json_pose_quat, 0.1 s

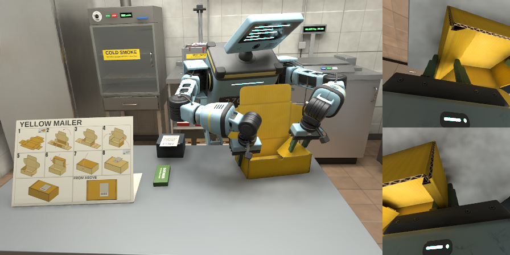R 526 -157 29, -34 1 -94, -5 -100 0, 9. L 541 74 68, -35 -8 -93, -2 -100 10, 39. Base. Camera 1451 -528 583, -91 16 -37, 19 98 -4
{"right": {"position": [0.526, -0.157, 0.029], "rotation": [0.002, -0.984, 0.025, 0.174], "gripper": 0.009}, "left": {"position": [0.541, 0.074, 0.068], "rotation": [0.046, 0.983, -0.017, -0.176], "gripper": 0.039}, "base": [0.000, 0.000, 0.000]}

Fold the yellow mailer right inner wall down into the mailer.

{"right": {"position": [0.526, -0.156, 0.025], "rotation": [0.005, -0.983, 0.023, 0.180], "gripper": 0.000}, "left": {"position": [0.541, 0.076, 0.038], "rotation": [0.010, 0.984, -0.024, -0.175], "gripper": 0.037}}
